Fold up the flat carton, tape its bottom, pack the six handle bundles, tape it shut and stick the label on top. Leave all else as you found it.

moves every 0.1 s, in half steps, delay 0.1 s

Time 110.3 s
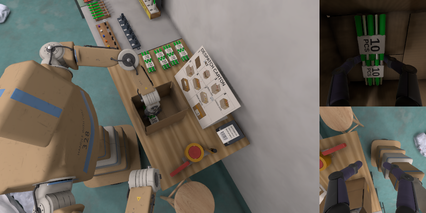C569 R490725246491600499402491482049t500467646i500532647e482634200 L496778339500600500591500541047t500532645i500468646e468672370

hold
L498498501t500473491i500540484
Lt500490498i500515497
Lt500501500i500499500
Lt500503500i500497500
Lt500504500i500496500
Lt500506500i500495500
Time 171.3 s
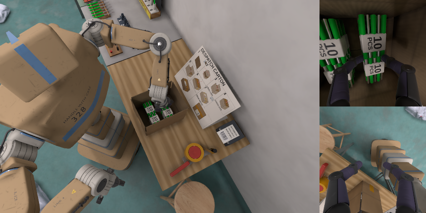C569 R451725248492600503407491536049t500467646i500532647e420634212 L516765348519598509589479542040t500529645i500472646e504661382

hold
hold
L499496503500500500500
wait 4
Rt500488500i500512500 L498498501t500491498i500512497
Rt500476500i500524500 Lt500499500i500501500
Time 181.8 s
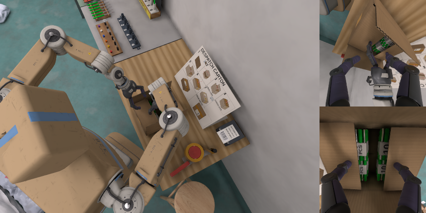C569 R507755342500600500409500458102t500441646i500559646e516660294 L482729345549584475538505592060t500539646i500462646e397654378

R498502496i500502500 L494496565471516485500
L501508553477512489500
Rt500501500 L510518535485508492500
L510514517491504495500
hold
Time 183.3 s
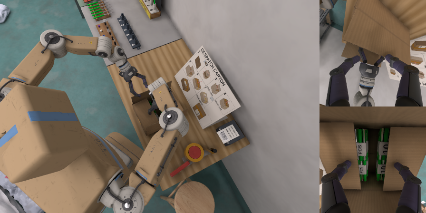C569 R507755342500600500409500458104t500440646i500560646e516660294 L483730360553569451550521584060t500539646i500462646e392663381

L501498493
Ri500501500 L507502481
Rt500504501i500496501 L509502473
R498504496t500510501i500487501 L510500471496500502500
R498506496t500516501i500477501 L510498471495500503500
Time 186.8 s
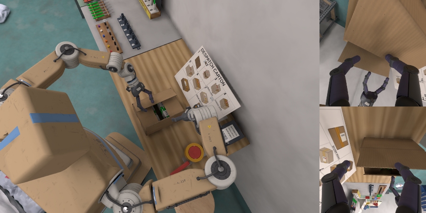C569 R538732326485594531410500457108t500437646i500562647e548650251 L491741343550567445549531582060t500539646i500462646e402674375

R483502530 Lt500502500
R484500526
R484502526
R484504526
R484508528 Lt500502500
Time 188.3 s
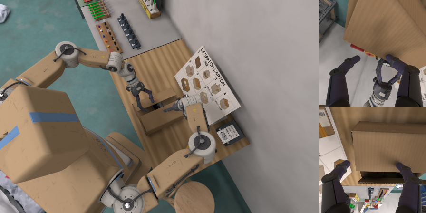C569 R529750345484594531410499457111t500437646i500565646e539661272 L491741343550567445549530582060t500539646i500462646e402673375

R500532496i500494502 L500522487504492498500
Ri500493501 L504536480507486497500e495522498
Ri500493501 L505542478515482495500t500501501
Ri500493501 L502540481522482491500
Ri500493501 L500536487524484491500
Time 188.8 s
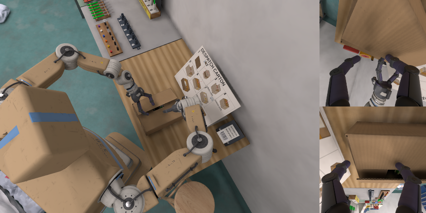C569 R529755345484594531409498458110t500437646i500563646e539665273 L493748340558569457541521589059t500539646i500462646e401677375

L498532492522488491500
Ri500492501 L497532495521492492500
R503502496 L496530497517494494500
R503482496 L497522499512496497500
R501458497i500492502e501470497 L496512500
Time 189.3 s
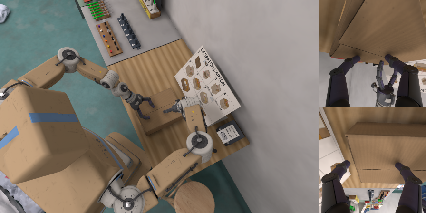C569 R529755345484594531409499458108t500437646i500562646e539665273 L494755338567570475534501594058t500537646i500462646e399683374

R499458498i500500501e502468499 L496510502501500502500t500503500
Ri500504500
Ri500505499 Lt500504501i500499501
Lt500504501
hold
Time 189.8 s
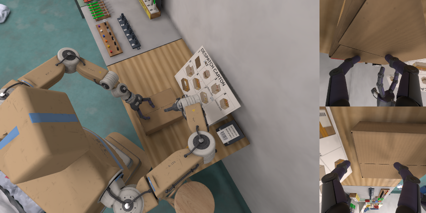C569 R529749345485594531409500458106t500438646i500560647e539661272 L494755338567570476534500594058t500537646i500462646e399683374

hold
R497496499
R498496501 Lt500505500
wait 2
R497498499
Li500498501
R499496489499496498500t500511500i500491500
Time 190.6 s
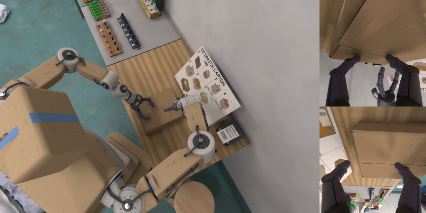C569 R529749345485594531409500457107t500438646i500561647e539661272 L494755338567570475534500594059t500539646i500462646e399683374

R503496470498484496500t500514500i500488500
R508496447499470494500i500488500
R514498427498458492500i500488500 Lt500504501
R515500415497450490500t500502500i500488500
R514502409496446491500t500503500i500488500
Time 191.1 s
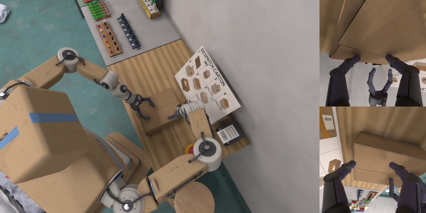C569 R532749333484595526423504437078t500451646i500546647e543658266 L494755338567570475534500594060t500539646i500462646e399683374

R514504409497446490500t500506500i500488500
R516506408497446488500t500509500i500494500
R516506404497446488500t500509500i500495500e518496445 Li500498501
R516504404497448490500t500511500i500496500e516504441
R516506399499446489500t500505499i500490498e514510433
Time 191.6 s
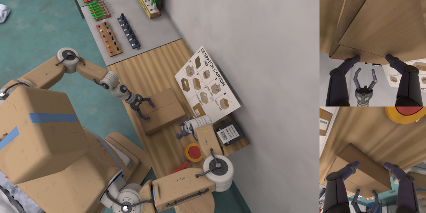C569 R536751308483597516463509408056t500462646i500534647e549654251 L494755338567570475534500594060t500539646i500462646e399683374

R515504402498448487500t500502500i500498500e512510432
R514504400498446486500t500509499i500489498e507510432
R514504400496446487500t500520495i500475492e504506434 Lt500503500i500497501
R513506403497446488500t500501500i500503501e500514431
R513508412496446487500t500494501e497518439
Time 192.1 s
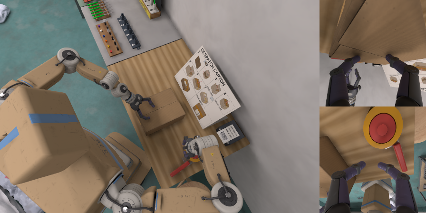C569 R541753282488599508511509401019t500479644i500515643e552656231 L494755338567570475534500594060t500539646i500462646e399683374

R511510421496446487500i500516504e496508451
R507514441496450487500e496512469
R504516458494456487500e500516482
R503516474495468489500
R499508489497480493500
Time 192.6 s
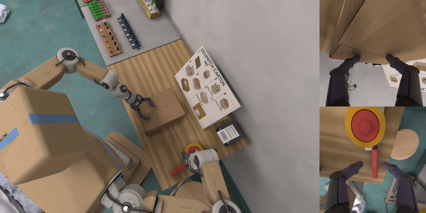C569 R544757265498600501553502415044t500469646i500530647e551660218 L494755338567570475534500594060t500539646i500462647e399683374

Lt500502500
R497498499
hold
Lt500502501
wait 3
R498496501 L496512500t500502500
hold
hold
R497522499500502500500
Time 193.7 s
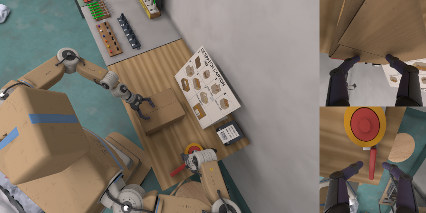C569 R545758264500600500558500419044t500469646i500530647e551661219 L494755338567570475534500594060t500539646i500462647e399683374

R496546497500506500500
R496556497
R497552499 Lt500501500
R499550498502502499500
R499546498e499530507
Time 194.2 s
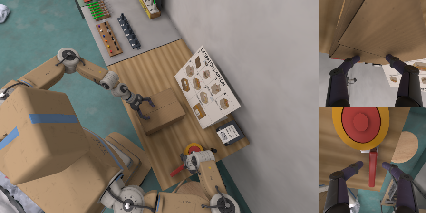C569 R545769264500600499556500417045t500469646i500530647e552666222 L494755338567570475534500594060t500539646i500462647e399683374

R497526499e498522505
R496506500e499508503
Re500502500
hold
Rt500504500i500495500
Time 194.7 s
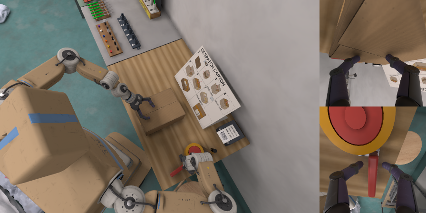C569 R544776264500600500555500417045t500469646i500530647e551670223 L494755338567570475534500594060t500539646i500462646e399683374

Lt500501501
Rt500504500i500495500
Rt500504500i500495500
Rt500504500i500495500 Lt500501500
Rt500504500i500495500
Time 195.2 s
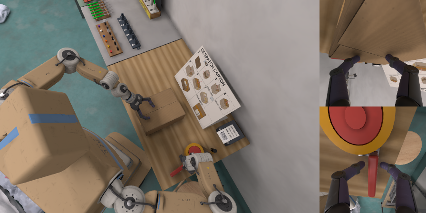C569 R544776264500600500555500417034t500474646i500525647e551670223 L494755338567570476534500594060t500539646i500462647e399683374

Rt500504500i500495500
Rt500504500i500495500
Rt500504500i500495500
Rt500504500i500498500
Rt500504501i500500499
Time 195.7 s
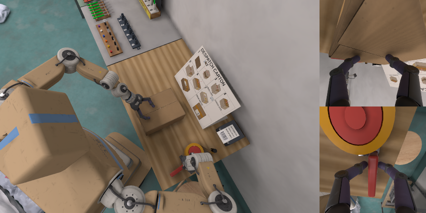C569 R544776264500600500555500417021t500480646i500518647e551670223 L494755338567570475534500594060t500539646i500462647e399683374

Rt500505498i500490496
Rt500517492i500471486
Rt500528484i500456473
Rt500531481i500455468 Li500498501
Rt500532481i500455469
Rt500531482
hold
Lt500500501
hold
R498496501503502501500
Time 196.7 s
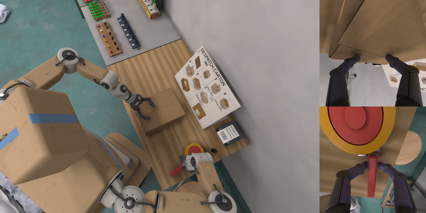C569 R544776264500600500555500417015t500484645i500515646e551670223 L494755338567570475534500594060t500539646i500462647e399683374

R496492511512510507500
R494488520524520513500 Lt500501500i500499501
R494482525530524517500
R496478524531524518500
R500472527532526520500
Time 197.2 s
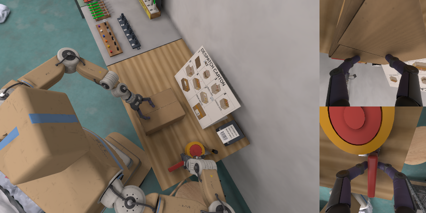C569 R543774268491598517542519411015t500484645i500515646e550670215 L494755338567570476534500594060t500539646i500462647e399683374

R501470524531524523500
R505466520529524524500 Lt500500499
R509464518530524525500
R511462514528522526500
R514460511528522526500
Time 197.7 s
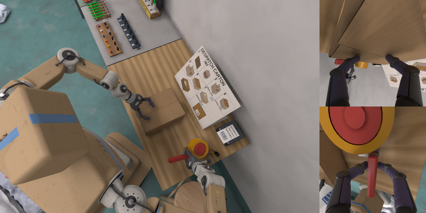C569 R545766275478587545515548414015t500484645i500515646e547669203 L494755338567570475534501594060t500539645i500462647e399683374

R517458507526520527500
R520456506527520529500 Lt500500501
R526454503526520532500
R529456500526518532500
R533456495525516533500
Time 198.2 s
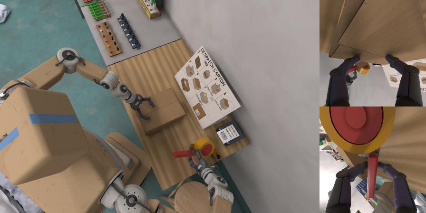C569 R551755277468566568484567427015t500484645i500515646e544669197 L494755338567570475534500594060t500539646i500462647e399683374

R533456495523514533500
R526446516517512536500
R515438544511510537500 Lt500499500
R509434560509508538500
R510434562509508538500
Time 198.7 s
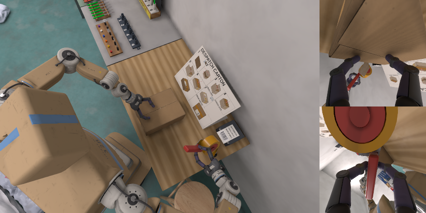C569 R558741283458543580453566441015t500484645i500515646e545671199 L494755338567570475534500594060t500539646i500462647e399683374

R509442560508510539500
R509452560508510539500
R510458562509510538500
R511462564509510538500 Li500500501
R511464564508512539500
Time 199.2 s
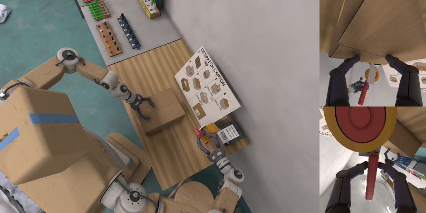C569 R561728300453521586428547449015t500484645i500515646e547677208 L494755338567570475534500594060t500538646i500461647e399683374

R510464562507512537500
R508462563508510539500
R508466558508508536500
R505478538504506522500
R500488513 Lt500500501
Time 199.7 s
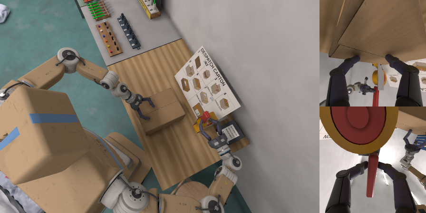C569 R564720316456501590412521457015t500484645i500515646e547688218 L494755338567570475534500594060t500538646i500461647e399683374

R497494499502502499500
R496496497
hold
hold
hold
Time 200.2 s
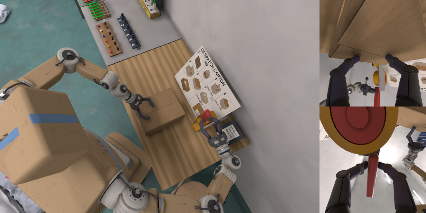C569 R564719316458500591411520459015t500484645i500515646e546689219 L494755338567570476534500594060t500538647i500462647e399683374

R481496538500500496500 Lt500500499
R464496577
R454496598498500496500
R454496598497502495500
R456496592
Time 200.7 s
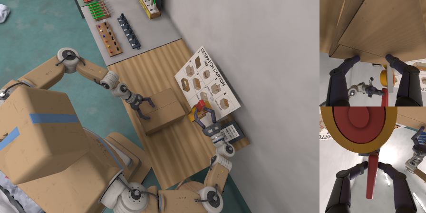C569 R557720332457502591412522458015t500484645i500515646e547690226 L494755338567570475534501594060t500539646i500462647e399683374

R458496587 Li500501501
R460496579 Lt500500501
R464498568497502499500
R466498559497502504500
R470496552496500506500 Li500501500
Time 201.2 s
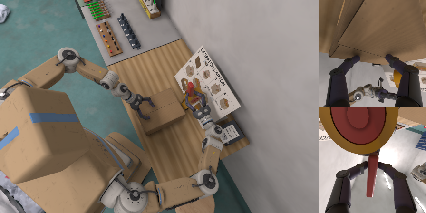C569 R547720353458503591412522459015t500484645i500515646e545692241 L494755338567570475534500594060t500539646i500462647e399683374

R478496533492500515500
R485496516489500523500
R492498502487500528500
R494496496486500531500t500531481i500456470
R491496495485500534500
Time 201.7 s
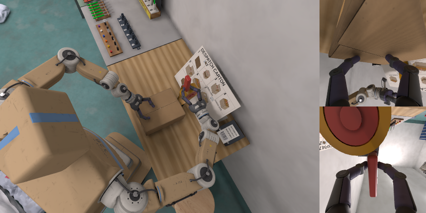C569 R543720359458503590409501458015t500484645i500515646e543693247 L494755338567570476534500594060t500539646i500462646e399683374

R491496495485500534500 Li500501501
R489496496484500536500
R489496496483500535500
R492496497489500523500
R492496497494500512500
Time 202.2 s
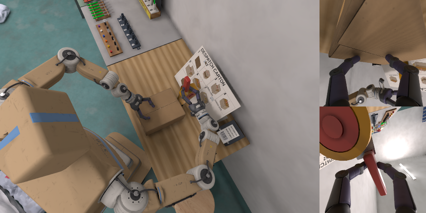C569 R542720359457503590413472460017t500482645i500515646e543694246 L494755338567570476534500594060t500539646i500462646e399683374

hold
hold
R485478496498500510500e505492496
R479456493500500513500t500534480i500456471
R476446492501500511500
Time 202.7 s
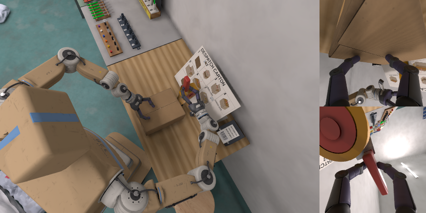C569 R541718359458502591414469460018t500481645i500515646e544694245 L494755338567570476534500594060t500539646i500462646e399683374

R475448490500500504500 Li500502501
R466460485505500496500
R453474481507498488500
R444490476507498483500
R444502476507500481500
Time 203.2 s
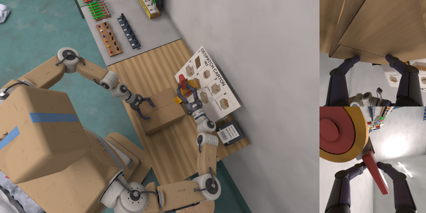C569 R534708355458500591411479459018t500481645i500515646e547690238 L494755338567570476534500594060t500539646i500462647e399683374

R446504475510500480500
R444508476511498477500
R446512475510498475500 Lt500500499
R447514477512498474500
R449516478511498472500
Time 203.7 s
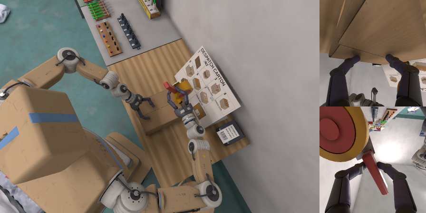C569 R522709350458500591409507458018t500481645i500515646e547690231 L494755338567570475534500594060t500539646i500462647e399683374

R452518479511500472500 Lt500499500i500501501
R452516479510500480500
R451512477506500486500
R448508476504500489500e498502492
R451506477504500489500 Lt500498501
